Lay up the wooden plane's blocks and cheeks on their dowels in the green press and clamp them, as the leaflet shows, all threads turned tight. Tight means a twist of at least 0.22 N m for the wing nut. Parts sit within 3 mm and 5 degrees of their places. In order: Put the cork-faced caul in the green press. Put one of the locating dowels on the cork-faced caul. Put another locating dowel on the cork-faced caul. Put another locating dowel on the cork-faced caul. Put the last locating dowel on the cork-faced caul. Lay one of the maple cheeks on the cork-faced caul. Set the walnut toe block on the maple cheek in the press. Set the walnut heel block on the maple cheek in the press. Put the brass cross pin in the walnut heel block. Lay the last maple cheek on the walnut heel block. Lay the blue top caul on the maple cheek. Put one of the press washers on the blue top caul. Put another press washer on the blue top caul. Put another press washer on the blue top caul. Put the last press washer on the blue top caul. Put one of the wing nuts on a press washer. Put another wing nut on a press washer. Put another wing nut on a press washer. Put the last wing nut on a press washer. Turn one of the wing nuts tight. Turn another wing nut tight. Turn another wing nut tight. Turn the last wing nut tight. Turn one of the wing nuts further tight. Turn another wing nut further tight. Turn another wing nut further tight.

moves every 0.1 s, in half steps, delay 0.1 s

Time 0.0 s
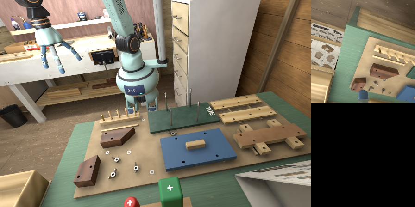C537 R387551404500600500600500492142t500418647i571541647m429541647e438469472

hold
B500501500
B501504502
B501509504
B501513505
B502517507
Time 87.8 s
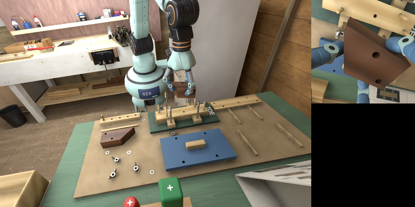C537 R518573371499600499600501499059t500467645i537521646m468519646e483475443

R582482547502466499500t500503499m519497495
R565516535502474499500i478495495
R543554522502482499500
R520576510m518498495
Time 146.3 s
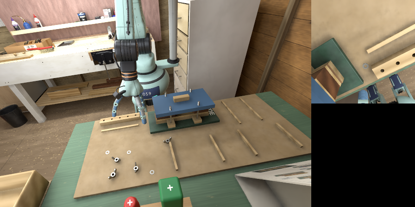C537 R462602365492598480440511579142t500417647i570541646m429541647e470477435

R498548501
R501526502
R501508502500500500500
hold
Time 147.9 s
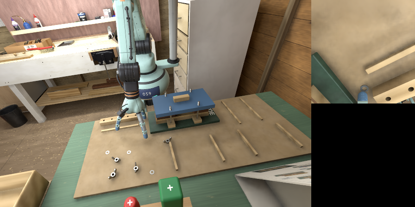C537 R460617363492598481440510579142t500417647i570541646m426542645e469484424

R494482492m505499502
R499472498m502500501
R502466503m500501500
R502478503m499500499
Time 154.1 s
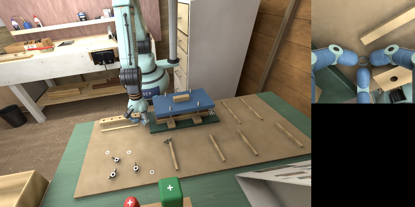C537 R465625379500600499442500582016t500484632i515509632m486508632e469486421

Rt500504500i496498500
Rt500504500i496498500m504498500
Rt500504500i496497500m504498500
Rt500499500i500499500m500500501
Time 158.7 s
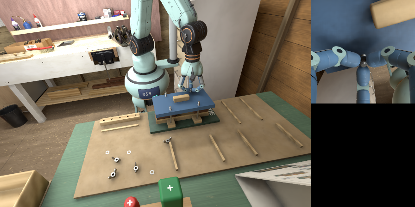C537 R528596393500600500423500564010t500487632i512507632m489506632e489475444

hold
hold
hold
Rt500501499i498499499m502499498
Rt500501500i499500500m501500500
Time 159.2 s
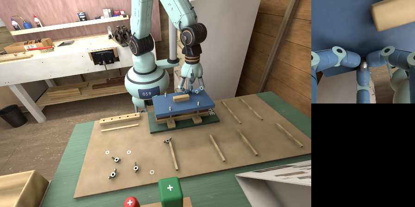C537 R528597393500600500423500564010t500487632i512507632m489506632e489475443

Rt500498500i502501500m498501500
Rt500495500i504502500m496502500
Rt500492500i506503500m493504500
Ri505503500
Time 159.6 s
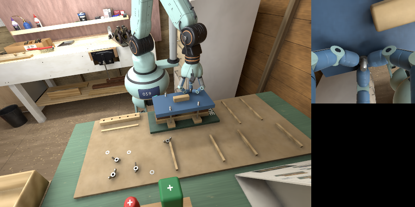C537 R528597393500600500423500564018t500483632i515508632m486508632e489475443

hold
hold
hold
hold
R500478500
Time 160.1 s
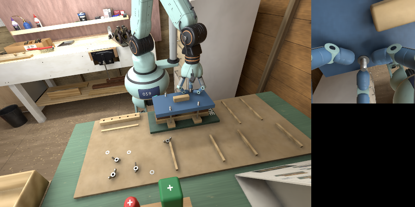C537 R528597393500600500423500564025t500479632i518510632m482510632e489475443

R496458498500498500500
R476456483500488500500
R453468463500480500500
R435484446500472500500
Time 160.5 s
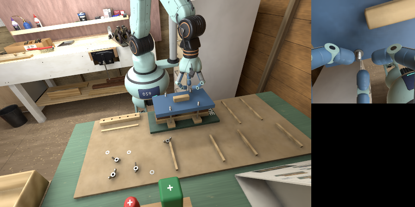C537 R523588389500600500418500558025t500479632i518510632m482510632e484473447

R425498439500466500500
R420502436500464500500
R417502435498464501500
R417504435498462501500
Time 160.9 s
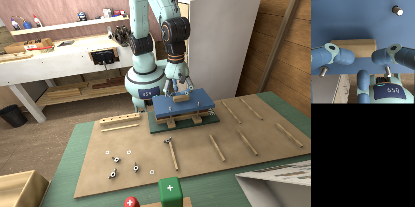C537 R508588377501600500407501538025t500479632i518510632m482510632e482474443

R418504437498462501500
R421504437498464501500
R418504434498464501500
R418504437498464501500
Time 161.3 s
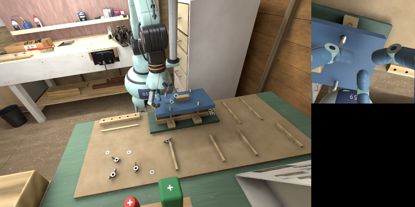C537 R488589361501600500400501507025t500479632i518510632m482510632e477479433

R418504437498464501500
R417502435498462501500
R420502436498464501500
R420504436498464501500
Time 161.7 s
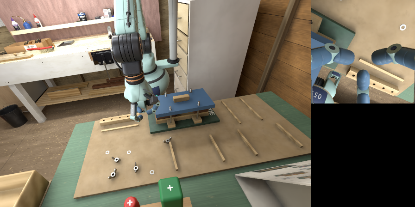C537 R470589347501600500402501480025t500479632i518510632m482510632e471485423

R422510439498464501500
R435530449498470501500
R452554464498480501500
R474570480498490501500
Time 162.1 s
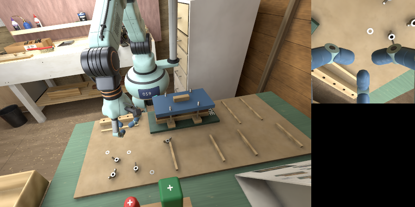C537 R457594337501600500408501460025t500479632i518510632m482510632e466492415

R492578493
R500584500
R501582502
R500566500
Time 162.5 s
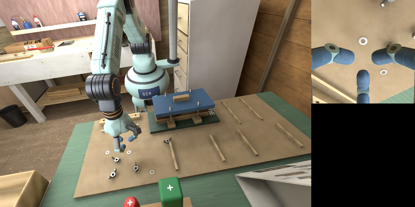C537 R455613335500600500409500458025t500479632i518510632m482510632e464502406

R500550500
R501526502
R501508502
hold
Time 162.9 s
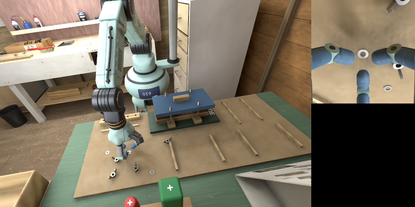C537 R455620335500600500409500458025t500479632i518510632m482510632e464505404

hold
R500508500
R502518499
R502518499
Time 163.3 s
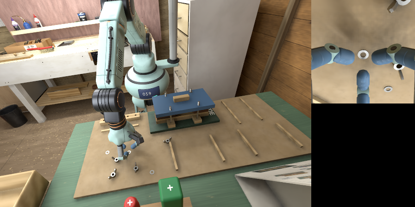C537 R455622335500600499409500458025t500479632i518510632m482510632e464506403

R499514498
R500512500
R500510500
R500506500
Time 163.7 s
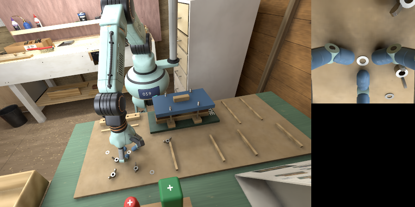C537 R455625335500600499409500458025t500479632i518510632m482510632e463507402

hold
Rt500505500i496498500m504498500
hold
hold
Rt500504500i496498500m504498500
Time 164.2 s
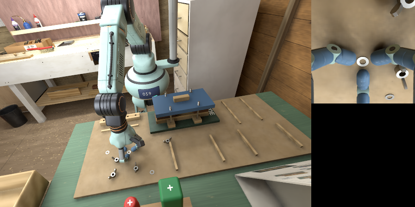C537 R455625335500600499409500458019t500483632i515509632m484509632e463507402

Ri496498501m504498501
Rt500503501i496498501
Rt500504500i496497500m504498500
Rt500504500i496497500m504498500
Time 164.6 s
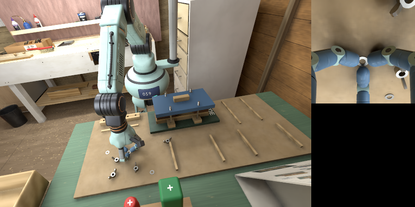C537 R455624335500600499409500458011t500487633i512507633m487507633e463507402

Rt500505500i496497500m504498500
Rt500501499i498498498m502499498
Rt500503497i495497496m505497496
hold
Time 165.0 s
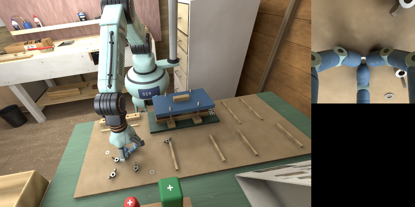C537 R455624335500600499409500458009t500488633i511507633m488507633e463507402

hold
hold
R501496502
R501488502
R500478500
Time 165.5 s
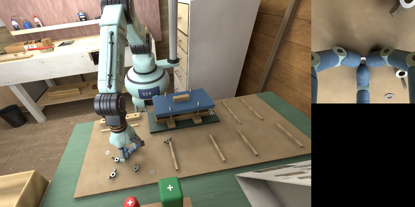C537 R455624335500600499409500458009t500488633i511507633m488507633e464506403

R500468500
R503448500
R511430504501498502500
R539432518
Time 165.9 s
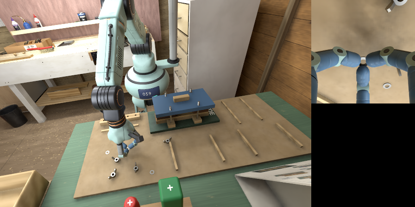C537 R455617335500600499409500458009t500488633i511507633m488507633e464503405

R568442528500498500500
R585452535502498499500
R589460537502498499500
R591464538502496499500
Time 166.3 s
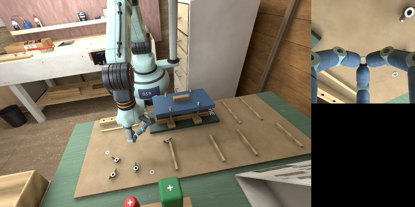C537 R470602341500600499410500456009t500488633i511507633m488507633e472491415

R591464538
R591466538500498500500
R593466539500496500500
R591466538
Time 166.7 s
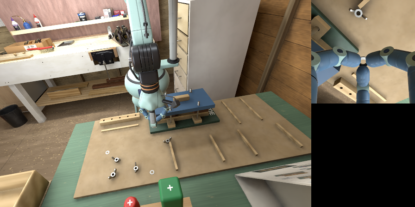C537 R490595350499600499411499454009t500488633i511507633m488507633e480485424

R589464537502498499500
R589464537502496499500
R592466537
R593464539502498499500
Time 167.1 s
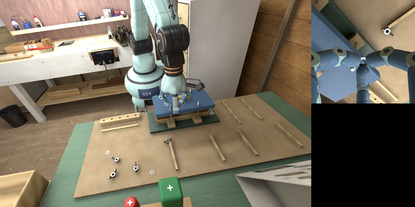C537 R510587358499600499413499451009t500488633i511507633m488507633e485481431

R589470537502496499500
R576498532
R562526525
R535542513
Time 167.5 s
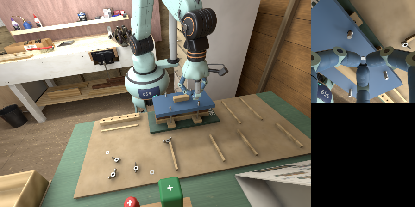C537 R528584366499600500414499450009t500488633i511507633m488507633e491481433

R511542504
R500526500
hold
hold
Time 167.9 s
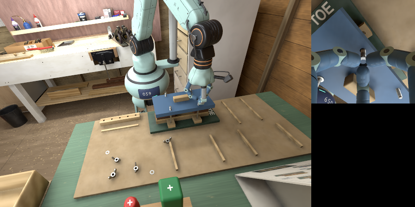C537 R531591367500600500414500450009t500488633i511507633m488507633e493483431

hold
R500504500
R502508499
R502508499
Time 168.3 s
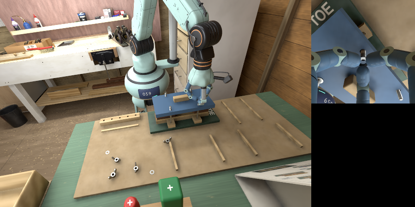C537 R531592367500600500414500450009t500488633i511507633m488507633e493483431

R500508500
R500510500
R500514500
R500516500
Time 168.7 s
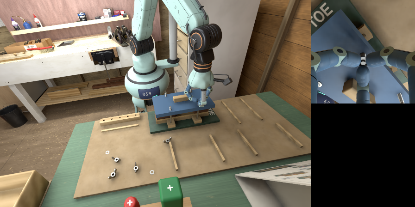C537 R531594367500600500414500450009t500488633i511507633m488507633e494484429

R500518500
R500512500
hold
hold
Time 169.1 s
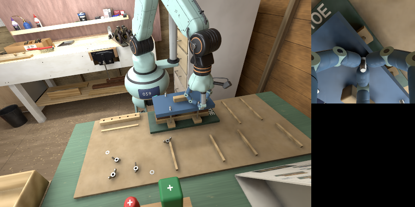C537 R531597367500600500414500450009t500488633i511507633m488507633e494485429

Rt500502498i497497497m504498497
Rt500501499i499499499m501499499
Rt500499500i501501500m499501500
Rt500497500i503502500m497502500
Rt500494500i505503500m495503500
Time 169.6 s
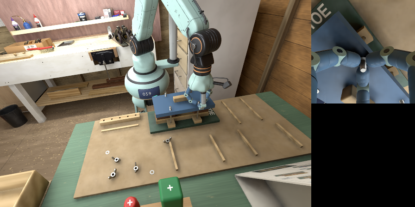C537 R531597367500600500414500450011t500487633i512507633m487507633e494485429

Rt500492500i507504500m494503500
hold
Rt500497500
Rm499501500
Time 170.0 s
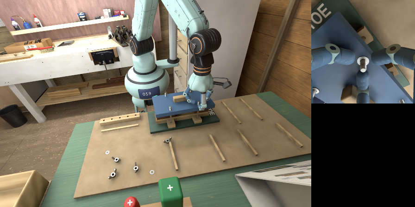C537 R531597367500600500414500450026t500479633i518511633m482510633e494485429

hold
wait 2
R500478500
R498458497
R483456485
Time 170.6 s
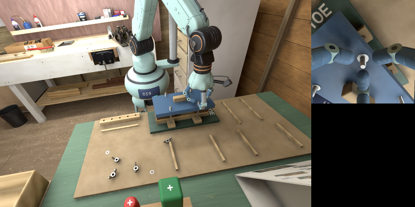C537 R531592367500600500414500450026t500479633i519511633m482510633e493484430

R467470467
R451498450500502500500
R440524435
R434536432500504500500
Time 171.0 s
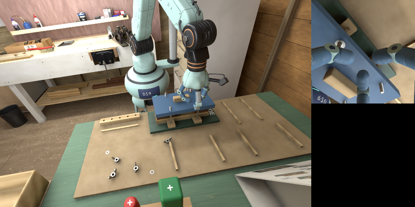C537 R521591356500600500413500450026t500479633i519511633m482510633e490486426

R432538432
R432536432498504501500
R434536432
R433538430498502501500
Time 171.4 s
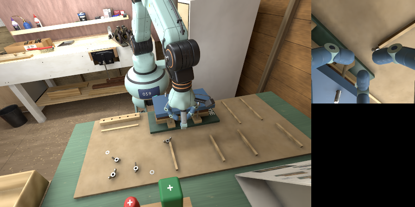C537 R506599341500600500412500453026t500479633i519511633m482511633e486494415

R433536430498504501500
R432536432
R436536434497502500500
R434538432499504498500
